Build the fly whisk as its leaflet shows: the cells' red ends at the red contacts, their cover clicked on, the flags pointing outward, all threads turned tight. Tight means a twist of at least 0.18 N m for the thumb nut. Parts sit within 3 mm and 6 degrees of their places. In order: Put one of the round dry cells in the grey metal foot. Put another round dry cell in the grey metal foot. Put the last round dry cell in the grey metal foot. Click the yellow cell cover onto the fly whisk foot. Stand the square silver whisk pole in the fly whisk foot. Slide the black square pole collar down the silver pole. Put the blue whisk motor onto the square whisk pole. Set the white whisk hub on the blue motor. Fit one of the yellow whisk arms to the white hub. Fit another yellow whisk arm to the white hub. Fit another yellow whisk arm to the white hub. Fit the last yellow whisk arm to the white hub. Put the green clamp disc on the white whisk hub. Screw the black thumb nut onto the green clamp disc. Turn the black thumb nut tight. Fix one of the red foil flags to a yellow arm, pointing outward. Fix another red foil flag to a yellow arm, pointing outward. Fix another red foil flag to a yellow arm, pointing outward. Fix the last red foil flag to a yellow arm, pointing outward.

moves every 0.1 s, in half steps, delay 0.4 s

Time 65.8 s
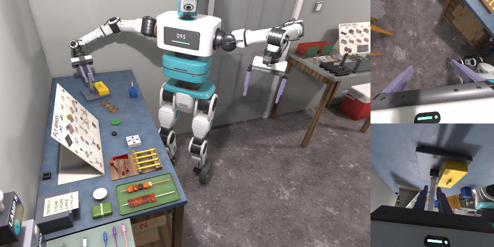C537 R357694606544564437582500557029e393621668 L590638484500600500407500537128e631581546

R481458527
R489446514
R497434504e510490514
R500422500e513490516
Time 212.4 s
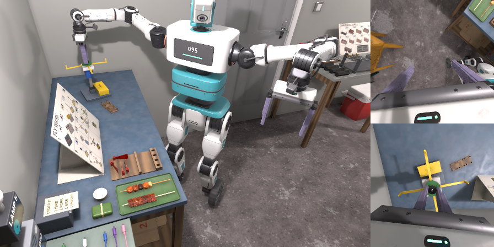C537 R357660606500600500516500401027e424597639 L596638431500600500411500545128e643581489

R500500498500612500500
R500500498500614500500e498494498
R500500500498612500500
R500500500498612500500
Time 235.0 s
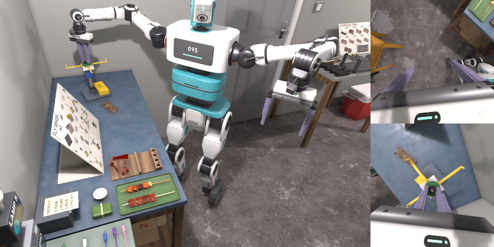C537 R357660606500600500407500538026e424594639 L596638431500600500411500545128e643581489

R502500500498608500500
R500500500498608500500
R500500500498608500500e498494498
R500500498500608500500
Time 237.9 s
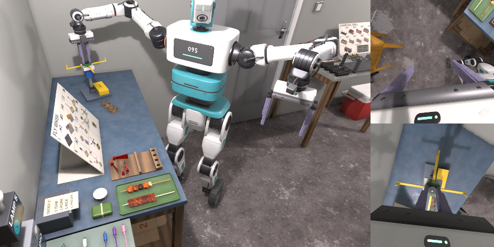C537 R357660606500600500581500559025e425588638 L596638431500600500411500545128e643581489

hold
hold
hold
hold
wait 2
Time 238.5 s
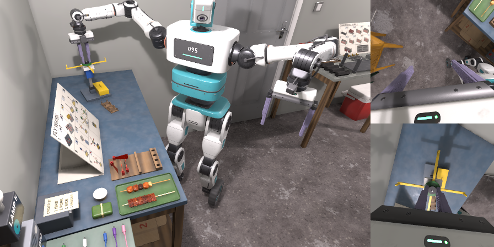C537 R357660606500600500581500558033e425588638 L596638431500600500411500545128e643581489

hold
R500476498
R503456492500498500500
R515456470500494500500
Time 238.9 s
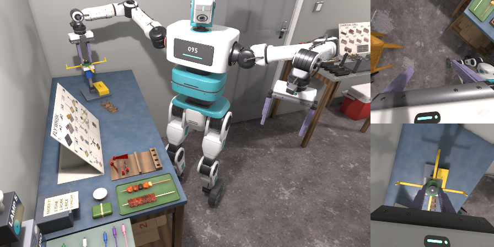C537 R357660606500600500581500558039e425588638 L596638431500600500411500545128e643581489

R526464443500488500482e493498495
R535476423500484500500e489506494
R539488409500482500500e484504489
R542492404500480500500
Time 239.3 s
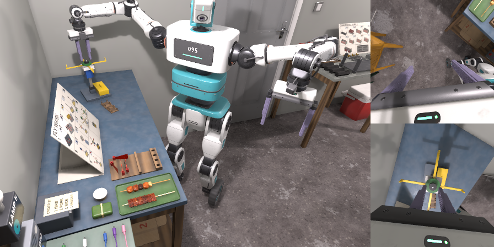C537 R358653603500600500580500560039e425586637 L596638431500600500411500545128e643581489

R545496402498478498500
R545508402498478498500
R542518404498480498500
R542528406498480500500
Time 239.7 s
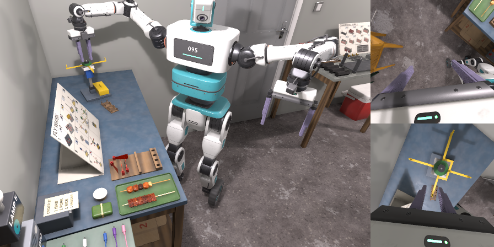C537 R366649586499600501573500569031e423587636 L596638431500600500411500545128e643581489

R542536408498480500500
R540538407500480500500
R540540407500480500500
R539540409498482500500
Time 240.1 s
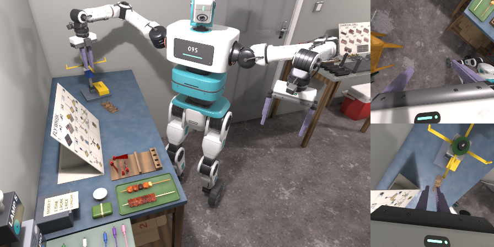C537 R376651565500600500561500580021e416589630 L596638431500600500411500545128e643581489

R541540410498482498500
R542540408498480500500
R540540407500480500500
R541538410500480500500
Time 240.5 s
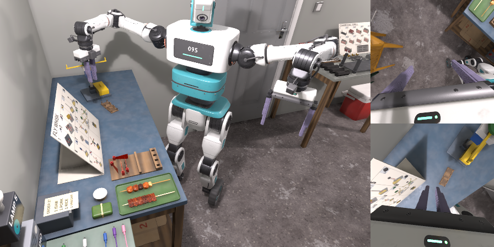C537 R386661542500600500546500589021e403601615 L596638430500600500411500545128e643581489

R541540410498480500500e485552408
R542540408498480500500e493546410
R540538407498480500500
R541540410500482500500
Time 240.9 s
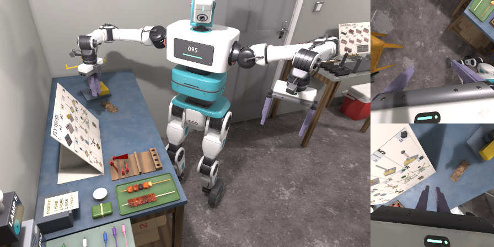C537 R396670522500600501532499595021e396617595 L596638430500600500411500545128e643581489

R541540410500482502500
R540540407498480502500
R540540407498480500500
R541538410498480500500
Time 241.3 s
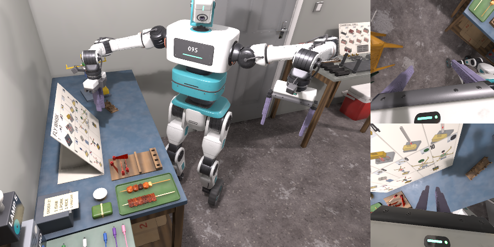C537 R405679502501600501518499598021e396627574 L596638431500600500411500545128e643581489

R541540410498480502500
R539540411498482502500
R537540415498482500500
R530542428498484500500
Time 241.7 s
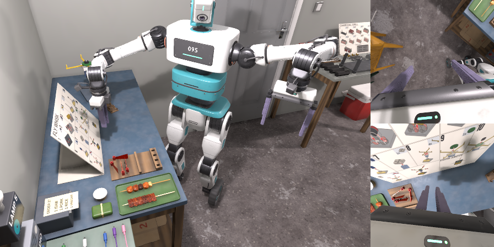C537 R414687481501600501502499600021e402633554 L596638431500600500411500545128e643581489

R524546441498488500500
R516546462498492500500
R507542483
R501526496
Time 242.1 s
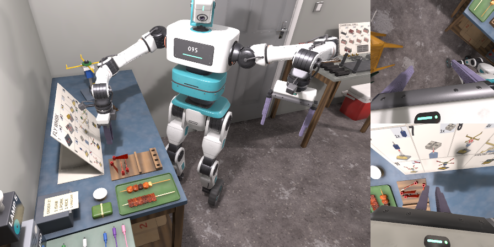C537 R422695465500600501490499599021e409635540 L596638430500600500411500545128e643581489

hold
hold
R500500500
hold
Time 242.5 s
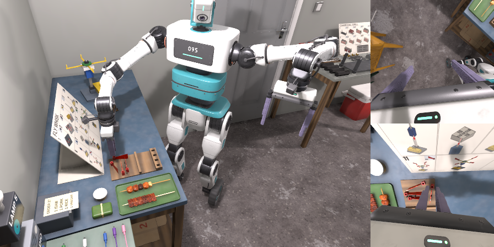C537 R425705458500600501485499599021e416638532 L596638431500600500411500545128e643581489

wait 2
R500504500500494502500
R500510500498490502500
R500518500
R500524500
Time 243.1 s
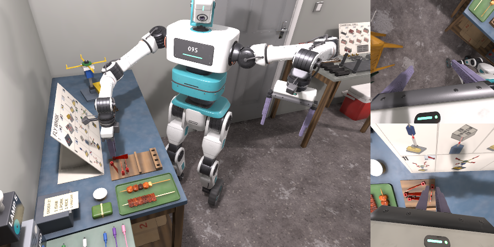C537 R425705458500600500485500599021e416638532 L596638431500600500411500545128e643581489

R500528498
R500528500
R500522502
R500514500
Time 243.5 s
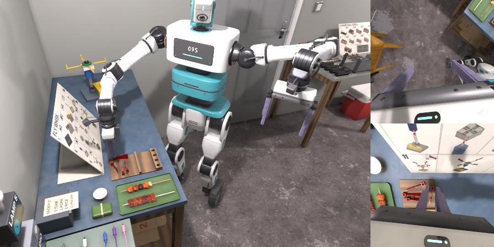C537 R425708458500600499481501598021e416639533 L596638431500600500411500545128e643581489

hold
hold
R500500500500500500497
hold
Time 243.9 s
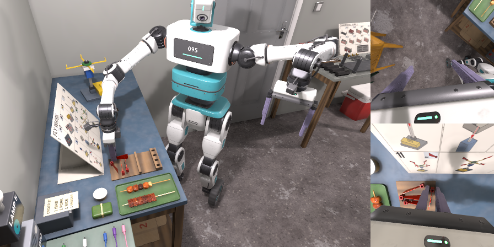C537 R425714458500600499481501598021e417641533 L596638431500600500411500545128e643581489

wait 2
R500500500500500500497
hold
R500500500500500500497
hold
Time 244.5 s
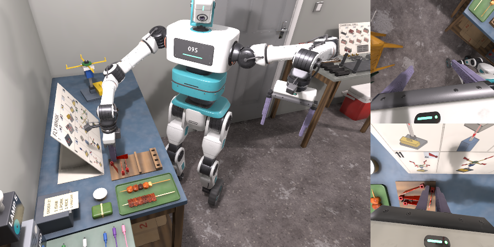C537 R425714458500600499481501598018e417641533 L596638431500600500411500545128e643581489

R500500500500500500497
hold
R500500500500500500497
hold
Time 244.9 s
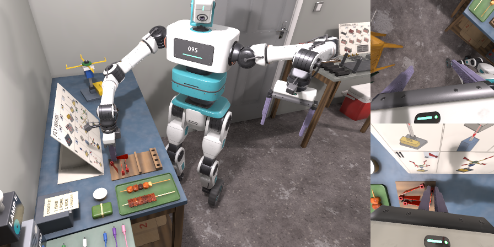C537 R425714458500600499481501598013e417641533 L596638431500600500411500545128e643581489

hold
R500478500
R500454502
R491444515500494500500
R484446534502488500500
R475448553500484498500
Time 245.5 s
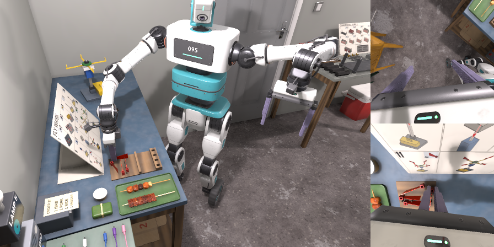C537 R425713458500600500481500598012e417641533 L596638431500600500411500545128e643581489

R468450568500478498500
R463454579502474498500
R459456586502472498500
R459456588502472498500
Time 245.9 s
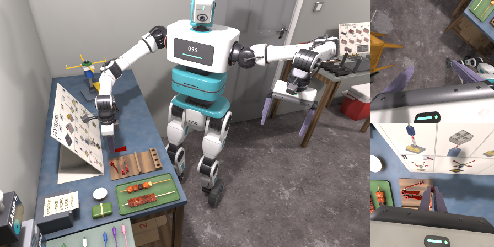C537 R423701463499600499475500597012e410637539 L596638430500600500411500545128e643581489

R459456588502470500500
R457456588500470500500
R457456588502472498500
R459456588502472498500
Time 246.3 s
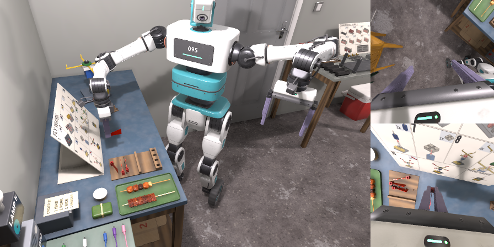C537 R414691481500600499456501590012e400632557 L596638430500600500411500545128e643581488

R459456586502472498500
R459456586502472498500
R459456588502470498500
R457456588502470500500
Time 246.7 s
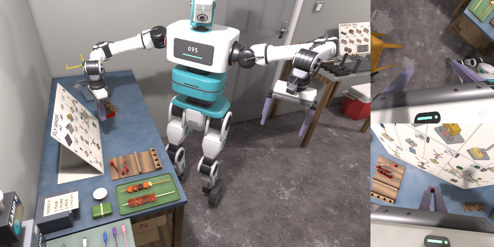C537 R404681500500600500437501578012e395624577 L596638431500600500411500545128e643581488

R457456586502472500500
R459456586502472498500
R459456588502470498500
R457456588502470500500
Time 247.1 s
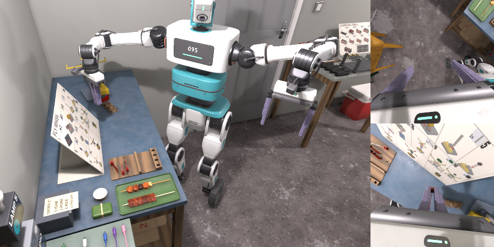C537 R395671520501600500421500562012e395614596 L596638431500600500411500545128e643581488

R457454586500472500500
R459454586500472500500
R459458588502470500500e535478548
R457462590502470500500e534484542
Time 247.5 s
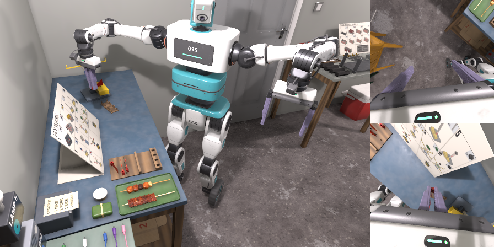C537 R387662536501600501411500545012e399606609 L596638431500600500411500545128e643581488

R454466592502470500500e534480538
R456474594502468500500
R456484594502468500500
R454490596502468500500
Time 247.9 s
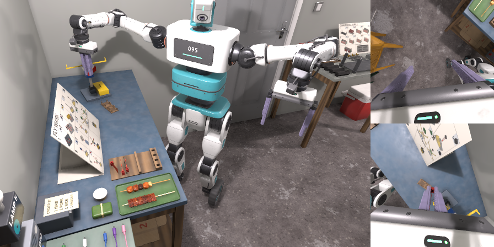C537 R377652556500600501403500525012e408598622 L596638431500600500411500545128e643581489

R452494595502468500500
R454498596502468500500
R454500596502468500500
R453500598502468502500e505504507
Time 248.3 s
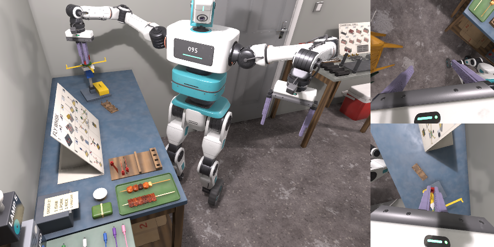C537 R367646576500600501400500501012e415594631 L596638431500600500411500545128e643582489

R454502596502466502500
R454504594502468500500
R455506590504470501500
R460512581504472503500
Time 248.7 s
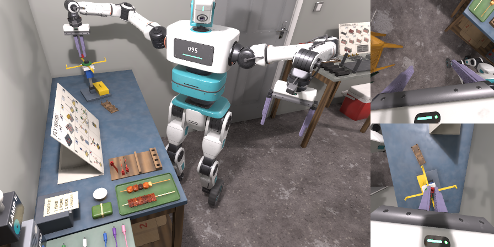C537 R355646600500600502403501475012e420592635 L596638431500600500411500545128e643581489

R466520567502476502500
R477530543502484500500
R488536520502492500500
R495524507
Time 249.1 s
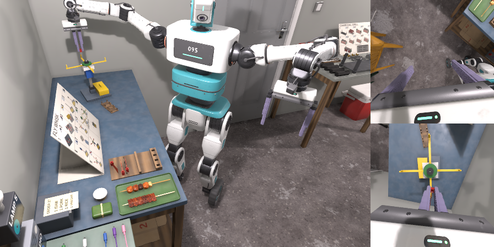C537 R345647621500600502412501453012e418593633 L596638431500600500411500545128e643581489

R498508502
hold
R500500498
hold
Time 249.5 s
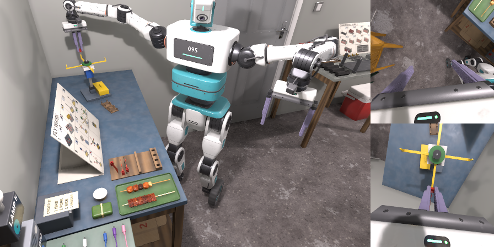C537 R341653629499600502417501444012e416595632 L596638430500600500411500545128e643581489

hold
hold
R500508500500498500500
R500516500
